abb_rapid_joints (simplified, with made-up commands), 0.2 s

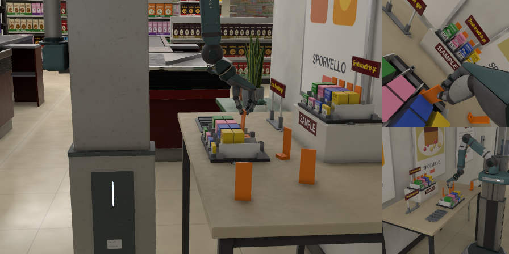R joints 92 47 129 -35 -7, 53 -456 993, -7 -4 -100, 5 -100 4, 2, tips 15 36 125, 21 53 126, 4 53 126. Torso joints 859. Base. Camera -1610 -104 1348, 97 -9 -24, -9 -100 1
MoveAbsJ [92.3,46.5,129.2,-35.0,-6.7], v10, fine, tool0;
g_MoveTo 2.1;
Set_thumb [14.9,35.9,124.7];
Set_index [20.8,53.0,126.0];
Set_middle [4.3,53.0,125.8];
Set_torso [858.8];
Set_base [0.0,0.0,0.0];

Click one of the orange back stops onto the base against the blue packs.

MoveAbsJ [92.3,48.5,128.7,-36.6,-6.8], v60, fine, tool0;
g_MoveTo 0.4;
Set_thumb [16.0,43.3,122.7];
Set_index [20.4,48.3,124.5];
Set_middle [4.4,50.7,124.7];
